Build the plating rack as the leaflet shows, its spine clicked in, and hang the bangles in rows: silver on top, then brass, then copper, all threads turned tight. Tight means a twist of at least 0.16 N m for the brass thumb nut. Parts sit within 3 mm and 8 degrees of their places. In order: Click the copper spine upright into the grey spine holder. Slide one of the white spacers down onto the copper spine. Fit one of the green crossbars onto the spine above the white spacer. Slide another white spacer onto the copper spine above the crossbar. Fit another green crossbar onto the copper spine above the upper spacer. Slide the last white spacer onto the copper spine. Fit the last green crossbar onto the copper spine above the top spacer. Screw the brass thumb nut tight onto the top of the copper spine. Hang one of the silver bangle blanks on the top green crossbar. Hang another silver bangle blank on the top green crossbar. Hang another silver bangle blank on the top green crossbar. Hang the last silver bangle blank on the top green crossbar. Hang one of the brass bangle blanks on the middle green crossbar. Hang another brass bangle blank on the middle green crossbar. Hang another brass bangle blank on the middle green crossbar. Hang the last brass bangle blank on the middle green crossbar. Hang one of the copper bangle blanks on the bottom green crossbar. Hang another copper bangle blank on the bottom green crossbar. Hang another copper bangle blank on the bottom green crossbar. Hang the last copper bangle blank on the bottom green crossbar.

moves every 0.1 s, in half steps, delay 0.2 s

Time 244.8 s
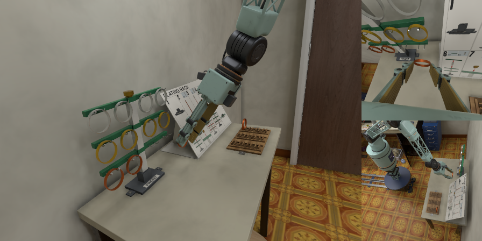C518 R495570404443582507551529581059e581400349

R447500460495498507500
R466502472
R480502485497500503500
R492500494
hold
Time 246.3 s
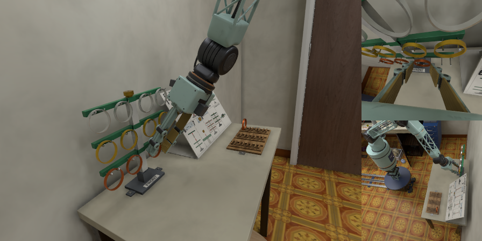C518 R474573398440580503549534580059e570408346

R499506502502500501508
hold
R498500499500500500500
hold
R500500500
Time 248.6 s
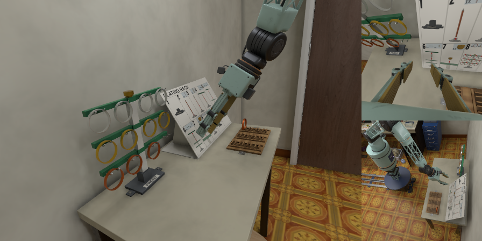C518 R524568424445582512551522583067e602398361

R600498593509502493500
R598502592511502494503
R598510592512502492500
R596516591512502492500
R594524586512502492500
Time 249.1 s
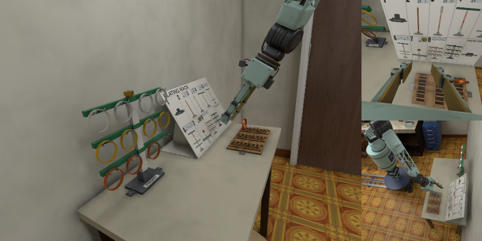C518 R551568449449584519552512585070e619401370

R589528582511502494500
R573526568509502495500
R558524553509502495500
R536518537
R521510522
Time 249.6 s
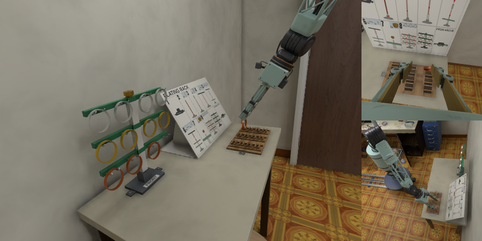C518 R574574470453585525552503585070e632409379

R509506510503502497500
hold
hold
hold
R497516501
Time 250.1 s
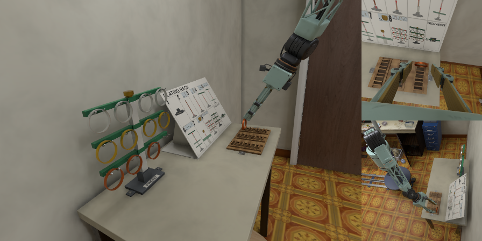C518 R578576474455585528552500585070e633411380

R494536504
R491552505
R494552504
R497540503
R497526503
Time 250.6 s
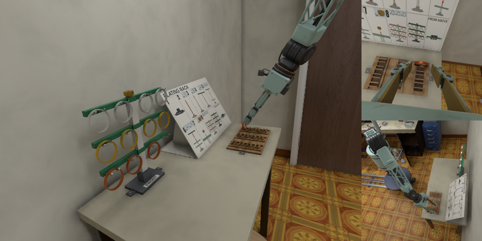C518 R577584474455585527552500585070e631418384

R497512501
hold
hold
R500498500500500500460
R500500500500500500460
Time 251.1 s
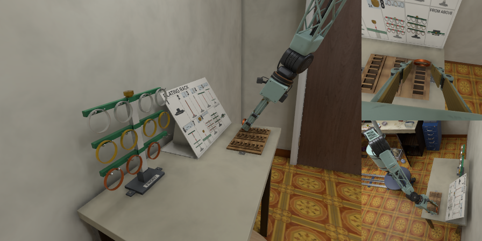C518 R576589475455585528553500585070e630421385

R500500500500500500460
R500500500500500500460
R500500500500500500490
R500500500500500500490
R500500500500500500490
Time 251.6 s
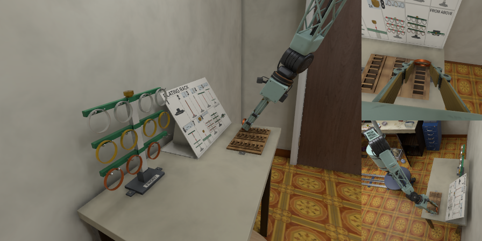C518 R576589475455585528553500585059e630421385

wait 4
R500480500
R500456500
R500424496
R492410488497500501500
R475414461495500502500
R456432435492500503500
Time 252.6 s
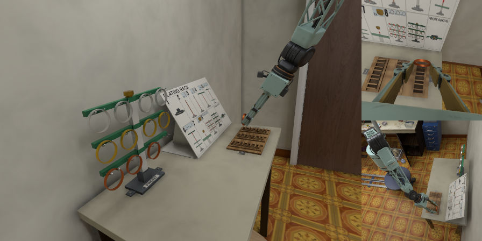C518 R576578475455584529553500585059e631410380

R436452410492498503500
R425462392489498504500
R421468384487498505500
R421470386486498507500
R417474393486496507500
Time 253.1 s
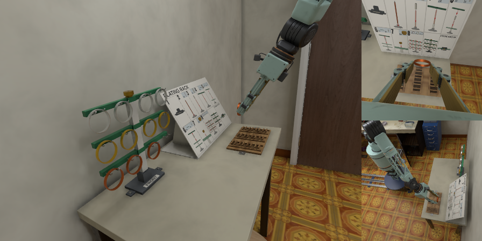C518 R562562454452584525554506584059e622393366

R412482401486496507500
R408492411486496507500
R405500418488496508500
R400506429488498508500
R397514436488498508500
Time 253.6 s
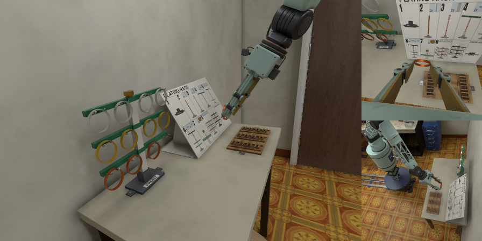C518 R537557426447584516553518583059e609386356

R392524447488498508500
R391530455489498511500
R393536465492498509500
R399536476492500508500
R412536486492500508500
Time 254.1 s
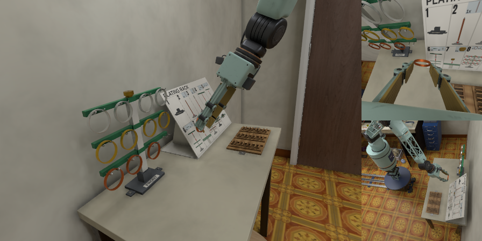C518 R511562413444582507551528581059e592395353

R431530492495500507500
R453522497
R472514499500502504500
R487506501500502504500
hold
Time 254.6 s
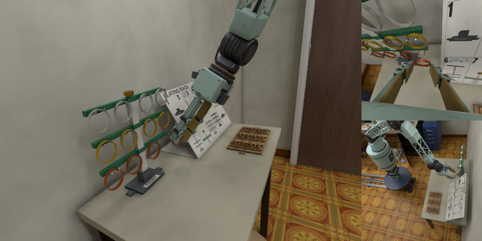C518 R493570410441581503550533580059e582405353

hold
hold
R489502504
R479502513
R471506516
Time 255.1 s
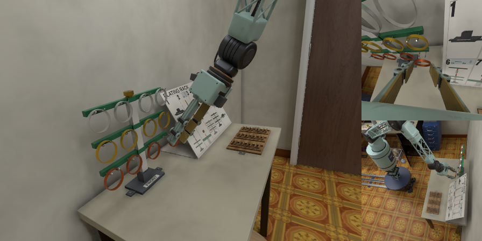C518 R491570410439580504550534580059e582406354

R473508517
R477510514
R485512511
R491514505
R497512503502500501510
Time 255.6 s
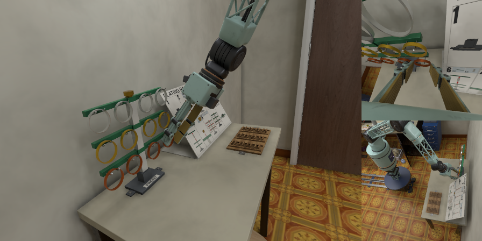C518 R485573414440580503550534580059e579411355

R499506502500500500508
R499502502
hold
hold
hold
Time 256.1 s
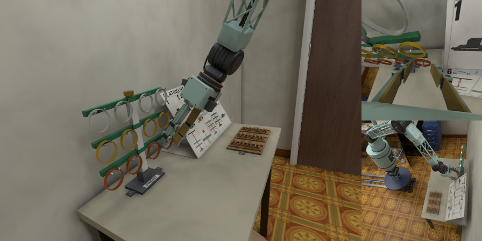C518 R484575415440580503550534580067e578413355

R515496491
R533492479
R548484468
R551476461500500500506
R539450454
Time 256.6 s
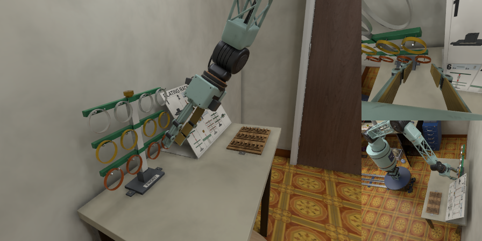C518 R490573411440580504550534580067e581408354

R523422447498498499540
R507398442
R498386443497498497540
R494380443497498497540
R494384443497498497540
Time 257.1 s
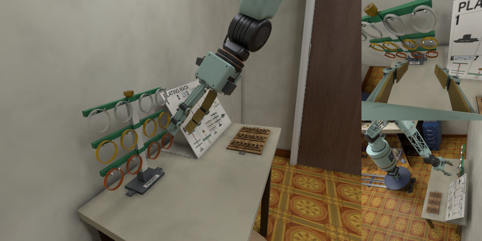C518 R496548396439579505550534580118e588386342

R492392447496496498540
R494402454498496499537
R496420463
R496438468
R496458479
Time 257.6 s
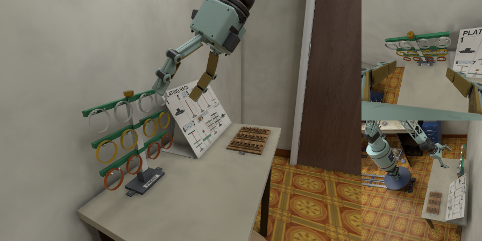C518 R495524385440580505550533580176e595365324

R497476488
R498488495
hold
hold
hold
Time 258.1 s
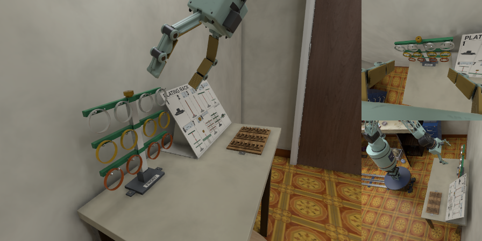C518 R495518382440580504550533580176e597362319

hold
hold
hold
hold
hold
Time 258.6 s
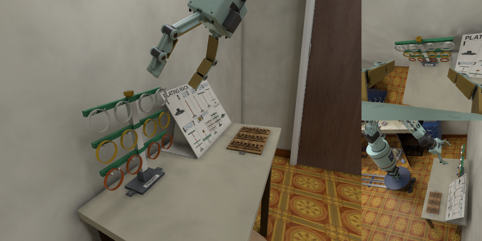C518 R495518382440580503549534580176e597362320

hold
hold
hold
hold
hold
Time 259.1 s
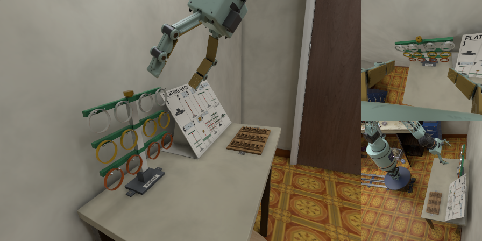C518 R495518382440580503549534580176e597362320

done
